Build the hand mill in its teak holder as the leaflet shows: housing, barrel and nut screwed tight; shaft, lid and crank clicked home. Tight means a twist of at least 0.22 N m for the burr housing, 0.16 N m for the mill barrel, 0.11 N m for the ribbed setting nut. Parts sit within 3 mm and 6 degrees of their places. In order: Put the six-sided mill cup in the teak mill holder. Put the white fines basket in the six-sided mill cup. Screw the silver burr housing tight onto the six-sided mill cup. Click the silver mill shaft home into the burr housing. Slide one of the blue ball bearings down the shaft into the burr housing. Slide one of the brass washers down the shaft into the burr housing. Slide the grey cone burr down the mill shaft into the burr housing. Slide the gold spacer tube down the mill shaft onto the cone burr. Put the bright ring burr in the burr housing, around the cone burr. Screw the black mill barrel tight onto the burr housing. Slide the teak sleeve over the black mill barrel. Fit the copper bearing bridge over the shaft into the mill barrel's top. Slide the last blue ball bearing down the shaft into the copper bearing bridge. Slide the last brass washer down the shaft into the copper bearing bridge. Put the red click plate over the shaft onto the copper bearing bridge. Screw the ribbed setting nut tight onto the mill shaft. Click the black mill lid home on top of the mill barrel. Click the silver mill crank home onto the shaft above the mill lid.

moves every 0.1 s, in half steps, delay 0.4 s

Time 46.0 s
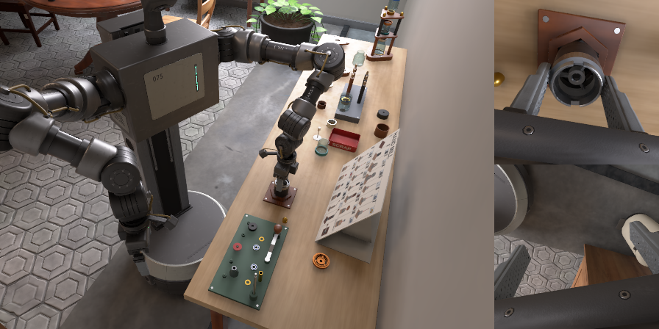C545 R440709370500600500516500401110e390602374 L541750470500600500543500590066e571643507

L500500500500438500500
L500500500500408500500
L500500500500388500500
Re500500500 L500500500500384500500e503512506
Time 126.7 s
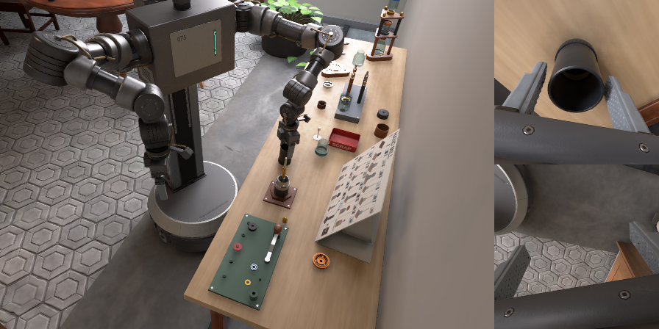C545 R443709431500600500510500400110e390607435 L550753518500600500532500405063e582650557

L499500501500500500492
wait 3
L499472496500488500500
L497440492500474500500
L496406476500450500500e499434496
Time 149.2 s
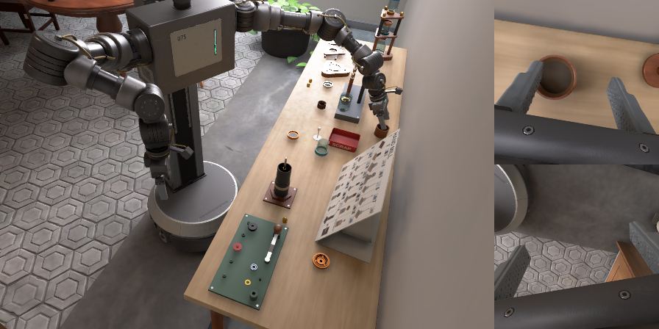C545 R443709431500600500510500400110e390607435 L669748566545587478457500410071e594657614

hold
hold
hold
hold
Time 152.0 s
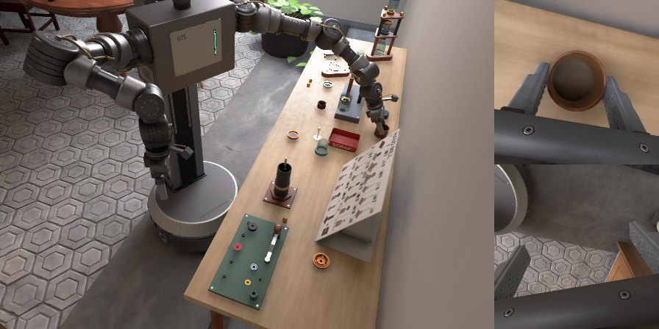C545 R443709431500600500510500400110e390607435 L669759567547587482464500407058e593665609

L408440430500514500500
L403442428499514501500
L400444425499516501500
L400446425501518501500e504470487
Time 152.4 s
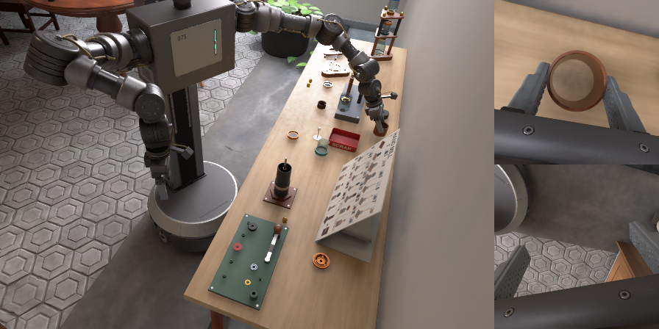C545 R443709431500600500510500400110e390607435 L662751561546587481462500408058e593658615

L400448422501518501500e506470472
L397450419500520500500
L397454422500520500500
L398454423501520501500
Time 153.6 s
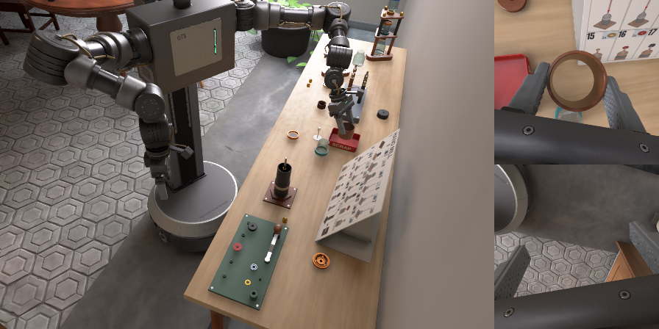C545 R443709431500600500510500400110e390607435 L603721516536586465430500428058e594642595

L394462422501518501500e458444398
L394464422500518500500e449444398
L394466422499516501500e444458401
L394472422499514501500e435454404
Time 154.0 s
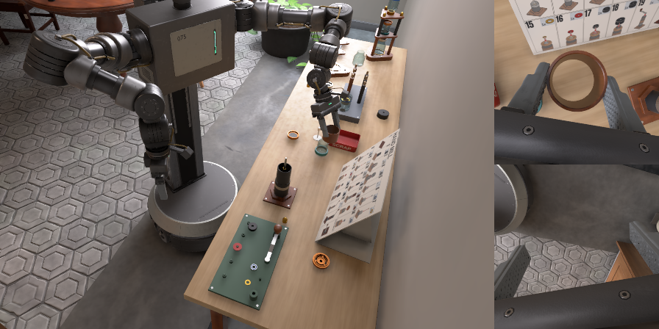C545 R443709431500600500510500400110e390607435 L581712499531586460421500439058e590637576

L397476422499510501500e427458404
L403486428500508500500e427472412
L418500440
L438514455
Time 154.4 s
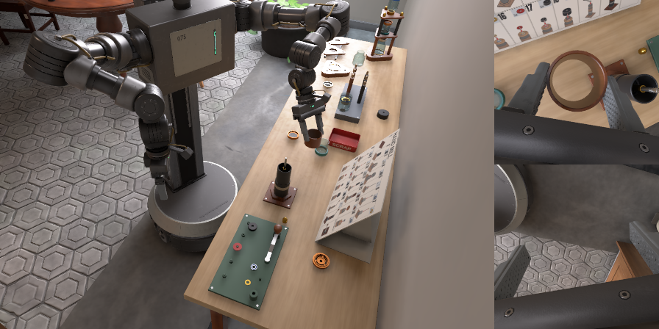C545 R443709431500600500510500400110e390607435 L562706485526587458415500447058e580627556

L468516476
L489512491
hold
hold
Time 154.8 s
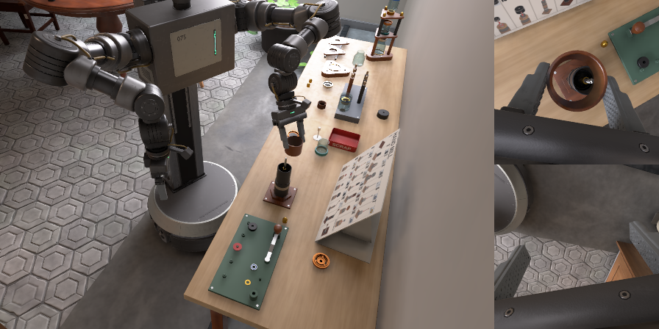C545 R443709431500600500510500400110e390607435 L543705470525587457413500451058e567624540

hold
hold
L500520500
L501540501
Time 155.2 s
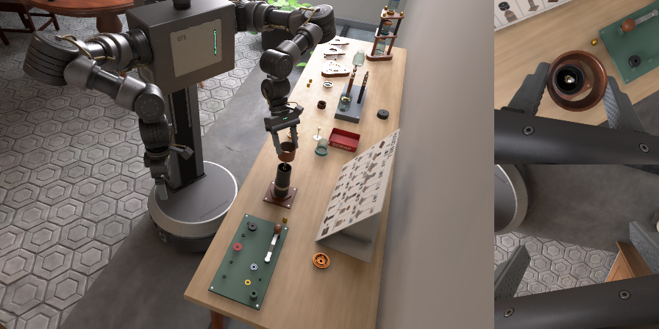C545 R443709431500600500510500400110e390607435 L542706469524587456413500451058e566625539

L500558503
L501560501
L500552500
L500538500
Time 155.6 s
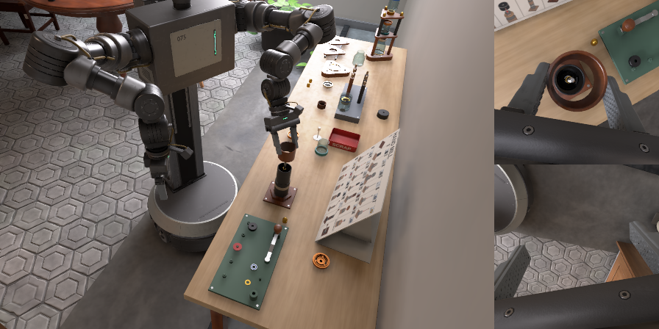C545 R443709431500600500510500400110e390607435 L542708469524587456413500451058e566628538

L499532501
L499536501
L499552501
L500566500e497544492
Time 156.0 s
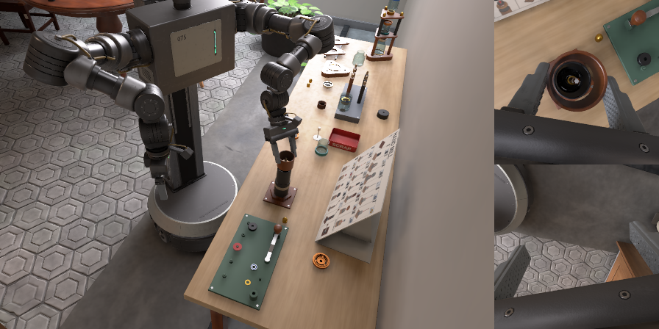C545 R443709431500600500510500400110e390607435 L542719469524587457413500451058e566635537

L500566500e496540493
L500552500e496532496
L500528500e501522499
hold
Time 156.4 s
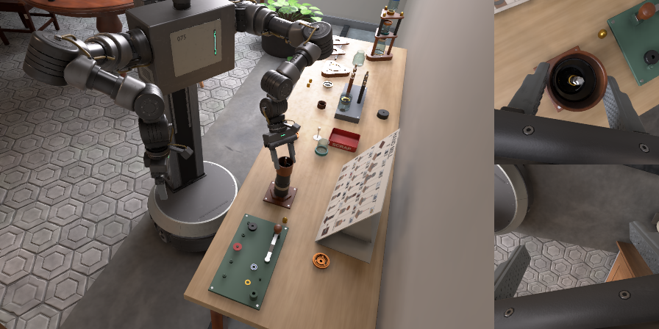C545 R443709431500600500510500400110e390607435 L542728469524587457413500451058e566642536

hold
hold
L501500501500500500511
hold
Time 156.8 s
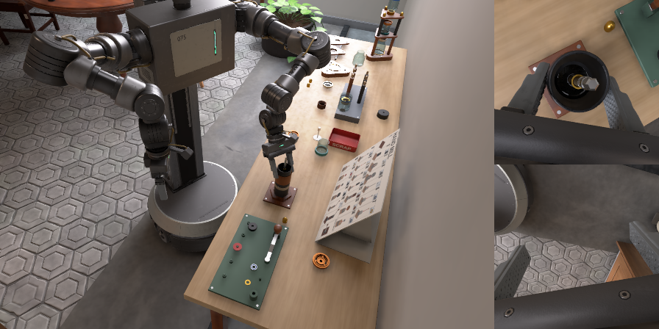C545 R443709431500600500510500400110e390607435 L542736469524587456413500451058e566647535

hold
L500500500
L500494500
L500466500
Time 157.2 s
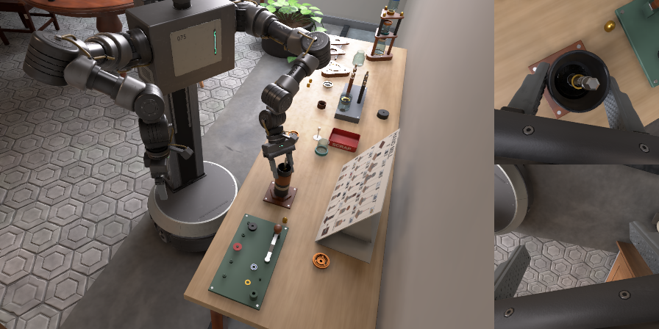C545 R443709431500600500510500400110e390607435 L542736469524587456413500451068e566647535

L500430500500496500500
L504396501500488500500
L508380506500480500500e486404500
L520372509500474500500e475378503
L532378516501470499500e470366513
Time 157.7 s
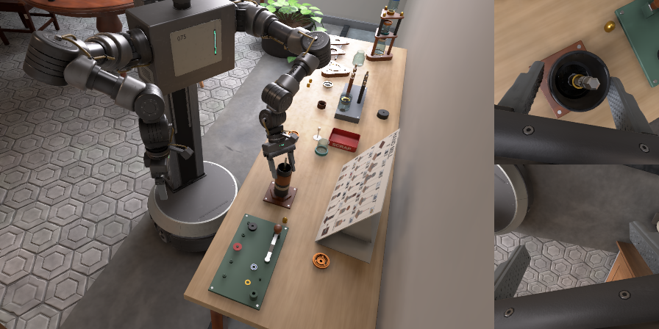C545 R443709431500600500510500400110e390607435 L542733469524587456413500451069e566643536

L559396528501466499500e486386528
L583426538500462500500e500412540
L606474547500460500500e521458541
L613520551501460501500e534502534
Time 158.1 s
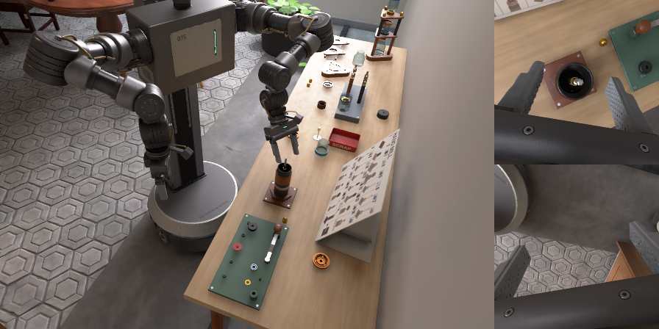C545 R443709431500600500510500400110e390607435 L546706471531586461422500437069e562621537

L609556550501460501500
L602574546500460500500
L592584544501460499500
L588590543501462499500
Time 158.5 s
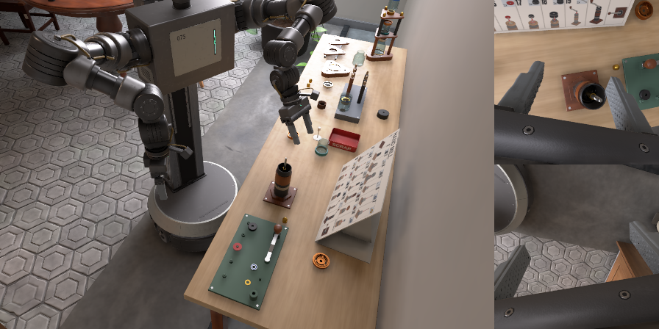C545 R443709431500600500510500400110e390607435 L561698478540586469438500421069e565611544

L582592540499466499500
L580596538499470499500
L575594536500474500500
L566590533500480500500
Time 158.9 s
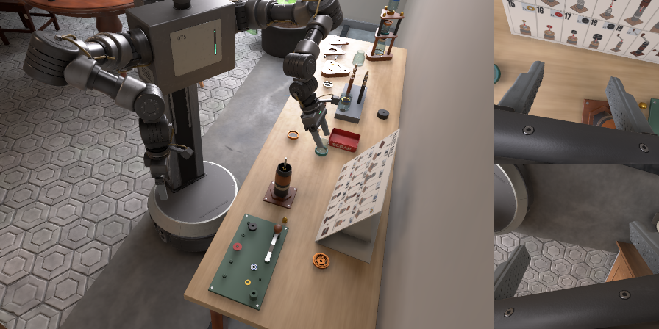C545 R443709431500600500510500400110e390607435 L581713487546587481462500407069e572623547

L552574524499488499500e518564518
L538556518e517554514
L521530510
hold
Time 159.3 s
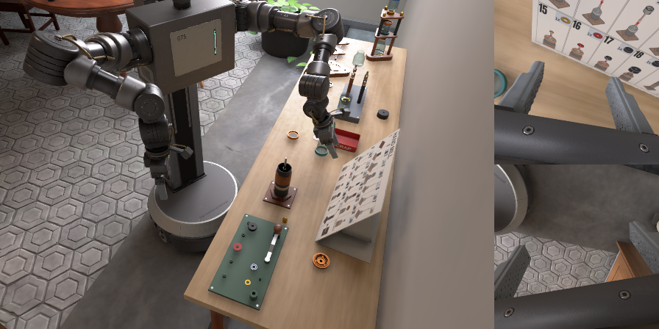C545 R443709431500600500510500400110e390607435 L596731495549587491481500402069e577637549

hold
hold
L500500500
hold
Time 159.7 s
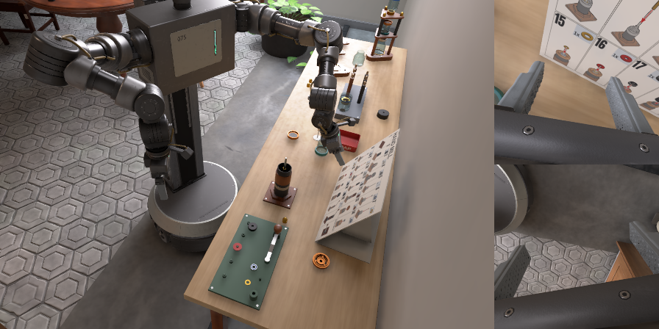C545 R443709431500600500510500400110e390607435 L603741498550586492485500401069e579644551

hold
hold
hold
R500498500 L500498500
Re496504504 Le501502501
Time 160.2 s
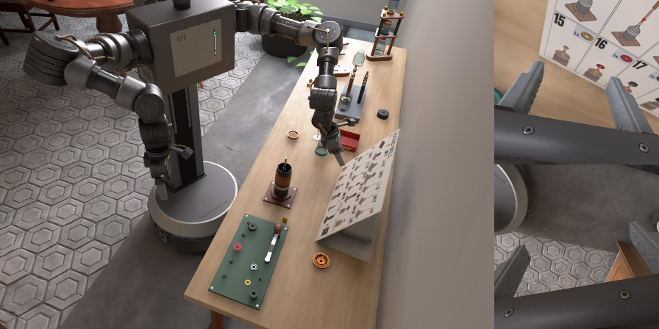C545 R443709431500600500510500400110e390607435 L603741498550586492485500401069e579644551

Re494510508 Le501506504
Re491516511 Le503510506
Re491514511 L500498500e503510506
Re493514510 Le503510506
R500500500
Re499506504 L500500500e500504500
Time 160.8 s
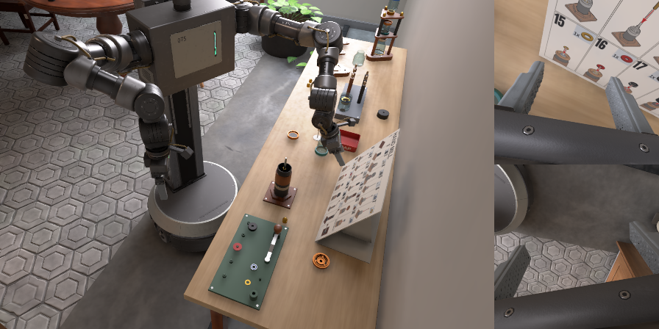C545 R443709431500600500510500400110e389609436 L603741498550586492485500401069e579645552

hold
hold
hold
hold
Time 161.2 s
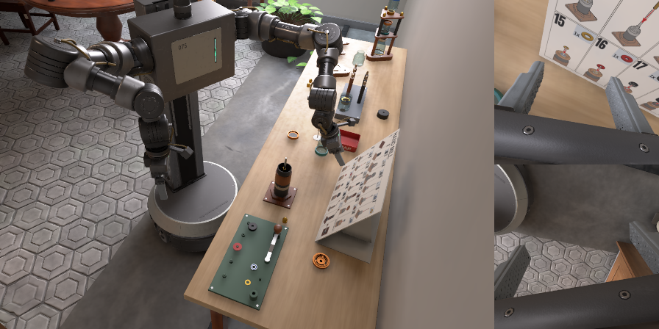C545 R443709431500600500510500400110e388611438 L603741498550586492485500401069e579647552

hold
B501500494
B503500482
R497500500 L499500499 B506500466
B509500451
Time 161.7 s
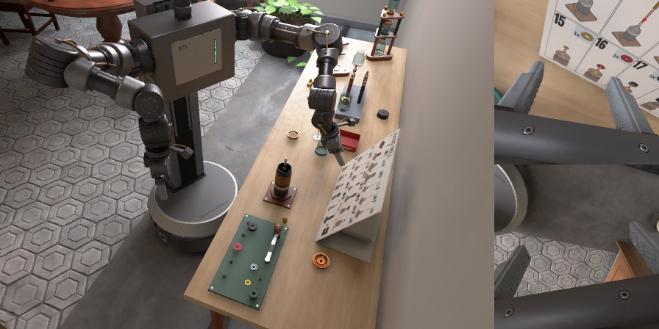C545 R443709431500600500510500400110e388611438 L603741498550586492485500401069e579647552

L497500494 B512499439
R496502499 B513499430
L497500497 B514499425
B515499423
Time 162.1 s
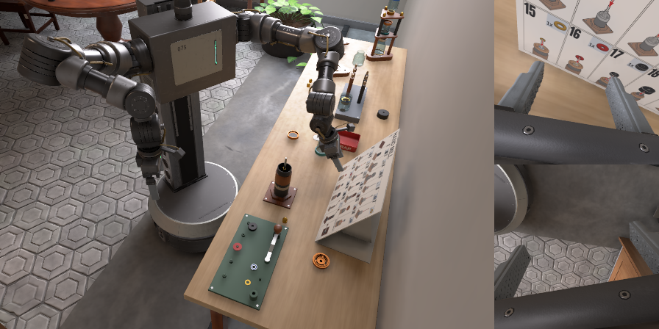C545 R432709430500600500502500400110e378611441 L597741483549586488477499403069e578647539

L499498501500502500500 B515499423
B514499427
B512499435
B510499446
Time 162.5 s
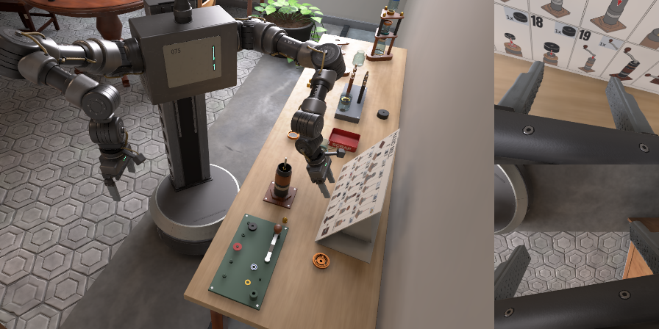C545 R401709430500600500478500402110e354611451 L574741443545586477455500411069e570647506

R501498501 B508500460
R504498501 L504500504 B505500475
L506500503500498500500
R506498500 L506500503
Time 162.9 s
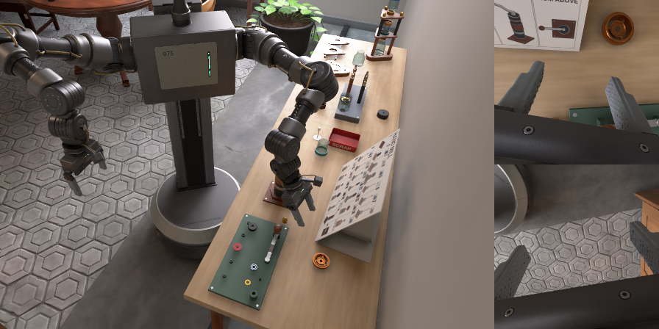C545 R381709434500600500463500407110e335611465 L553741419540586470440500420069e558647479

R503498500
hold
L500500500
hold
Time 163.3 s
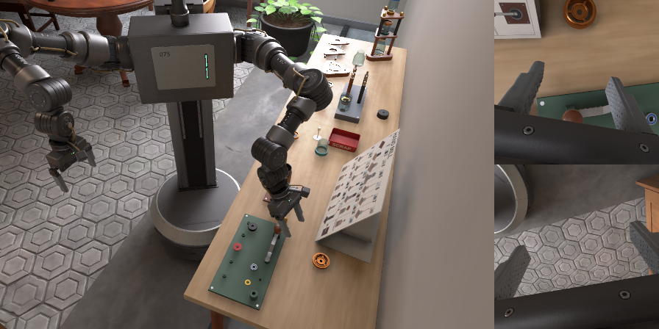C545 R376709436500600500459500409110e331611469 L548741414539586469437500422069e554647472

hold
hold
L516498473
L533498445500498500500
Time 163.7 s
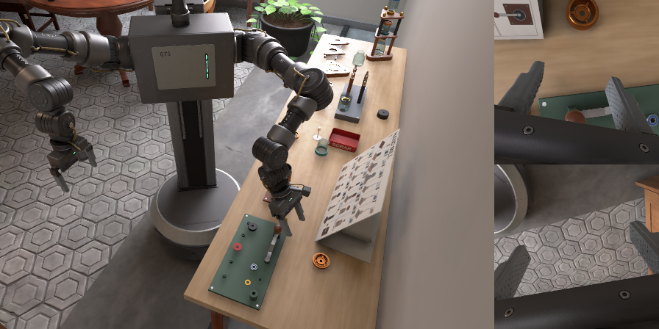C545 R376709435500600500459500409110e332611469 L548741414539586469437500422069e555647473

L555508422500496500500
L571522418500496500500e477552486
L581536425499496501500e473566487
L581544442499496501500e476578490
L562546475497496500500
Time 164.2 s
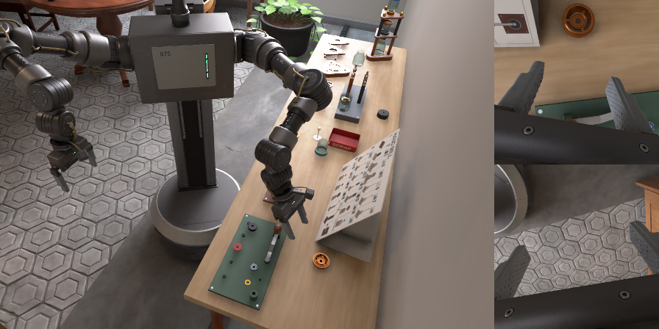C545 R376709435500600500459500409110e332611469 L552741407540586469438500421069e552649471

L544546504
L520530514
L507516510500500500500
L499504504
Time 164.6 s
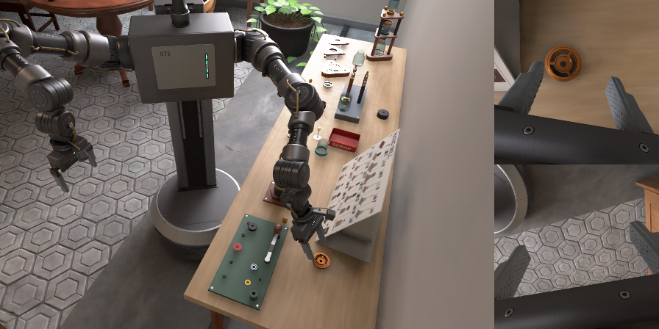C545 R376709435500600500459500409110e332611469 L568748394540587471441500419069e548663470

hold
hold
hold
hold
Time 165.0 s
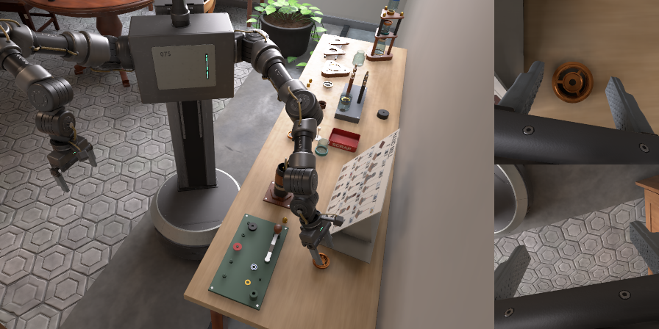C545 R376709435500600500459500409110e332611469 L572754396540587471442500419069e550665471

L500500500
L500504500
L497526500
L497550500
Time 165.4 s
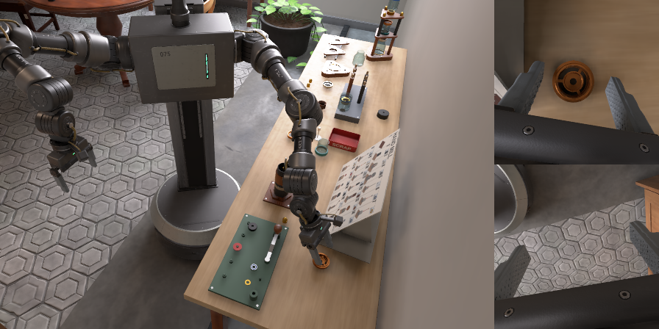C545 R376709435500600500459500409110e332611469 L571754397540587471441500419069e550665471

L497558500
L500548500
L500526500
L500510500
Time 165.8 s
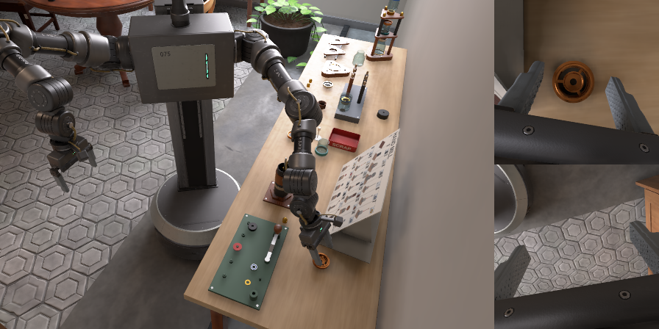C545 R376709435500600500459500409110e332611469 L571756396540587471442500419069e548669470

hold
hold
hold
L500500500500500500482
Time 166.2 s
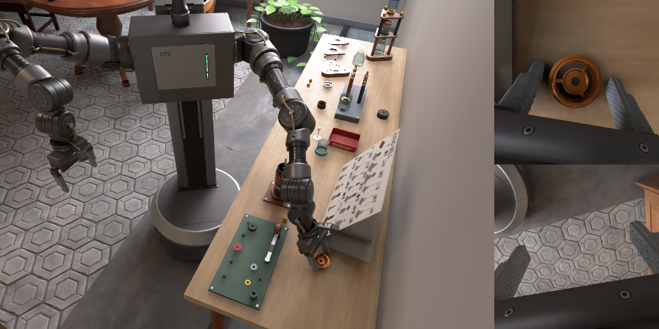C545 R376709435500600500459500409110e332611469 L571765396540587471442500419069e545674470

hold
hold
hold
hold
hold
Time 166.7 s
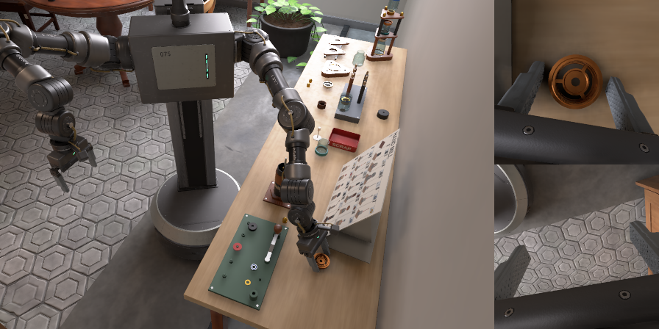C545 R376709435500600500459500409110e332611469 L571765396540587471441500419063e545674470

L500498500500500500495
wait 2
L501500501
L501496501500502500500
L497472503500508500500
L491442506500518500500
L477412517500534500500e590414531
L462394532500550500500e607406548
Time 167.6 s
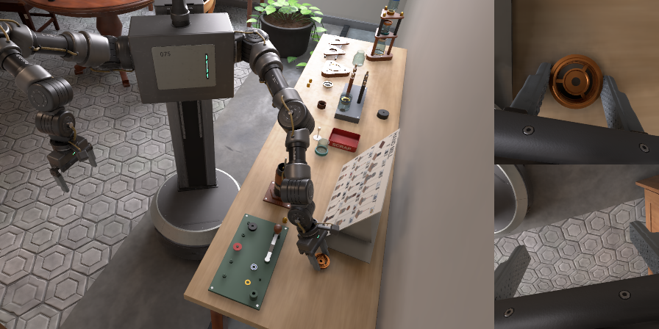C545 R376709435500600500459500409110e332611469 L571764396540587470441500419055e546674470

L443388548500566500500
L431396563501576501500
L421406576501586501500
L419416586501592501500
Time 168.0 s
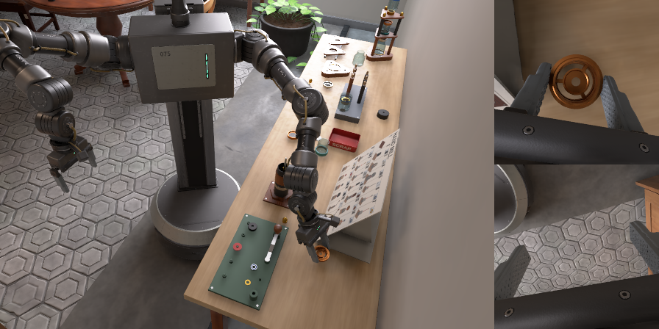C545 R376709435500600500459500409110e332610469 L567749399534586463426500433055e561659476

L418422596501598501500
L422428603501598501500e569454592
L426434610501596501500
L433440617501594501500
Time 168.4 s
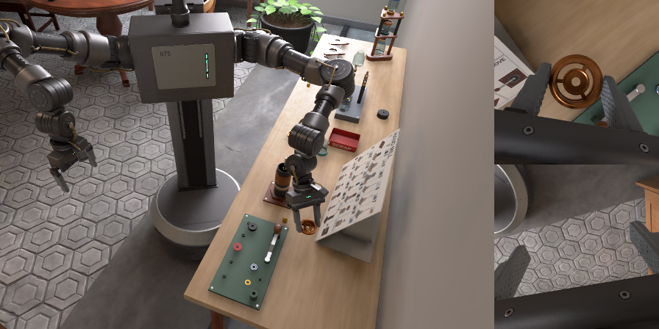C545 R376709435500600500459500409110e332611469 L552730413510586450402501482055e580644492

L446444627501590501500
L463450636501584501500
L490460637501572501500e541492595
L515474632503562500500
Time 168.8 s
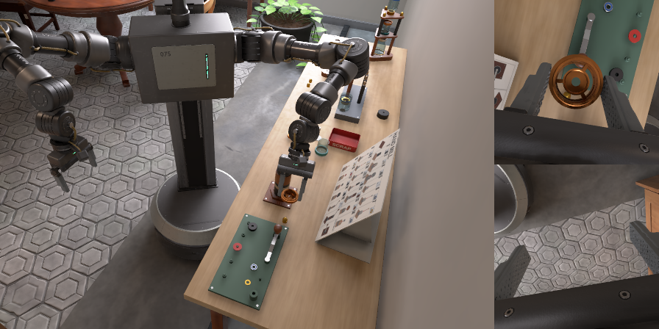C545 R376709435500600500459500409110e332611469 L538717434478586455411501545055e592637509

L535496603503540500500
L544516569501522501500
L534522534
L518516513
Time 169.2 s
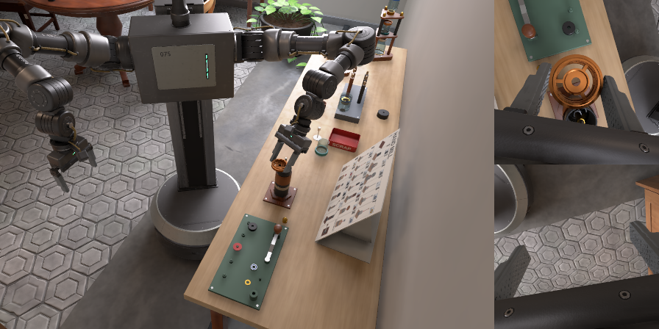C545 R376709435500600500459500409110e332611469 L534709460459587471443501582055e600636528

L504508501501500499500
hold
hold
hold
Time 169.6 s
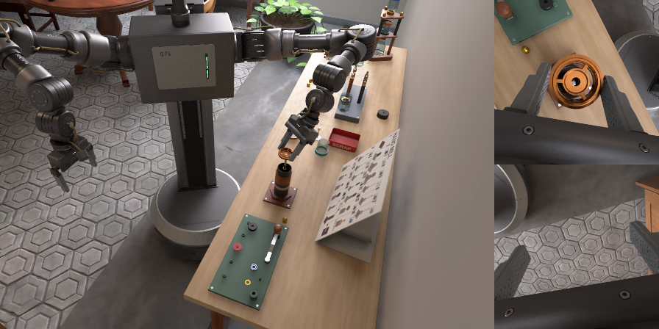C545 R376709435500600500459500409110e332611469 L541712469456586475451500587055e604640538

hold
L500508500
L500518500
L500522500
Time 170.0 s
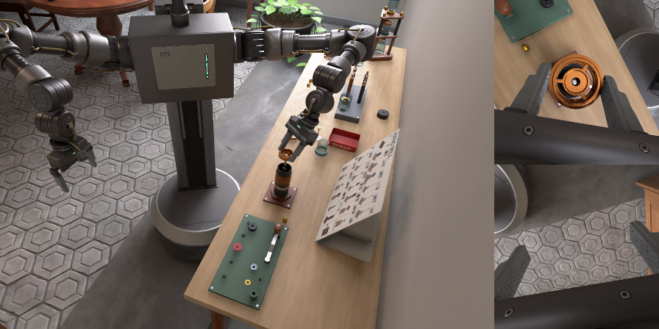C545 R376709435500600500459500409110e332611469 L540712469457587476451500587055e604640538

L500520500
L500520500
L500522500
L500526500
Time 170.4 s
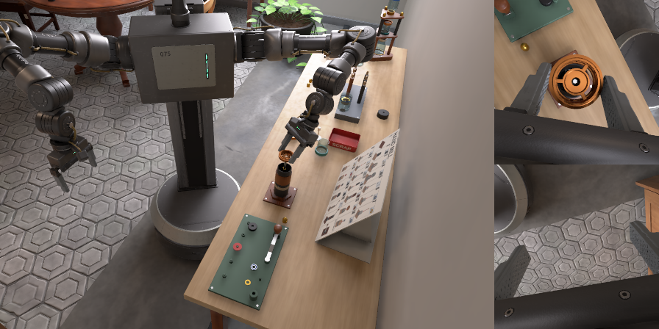C545 R376709435500600500459500409110e332611469 L540715469456587476451500587055e604641537

L499530501
L501532501
L501532501
L500528500
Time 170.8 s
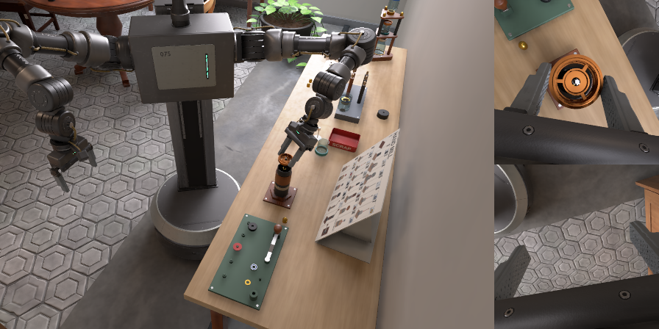C545 R376709435500600500459500409110e332611469 L540719469456587476452500587055e604643537

L500522500
L499512501
hold
hold
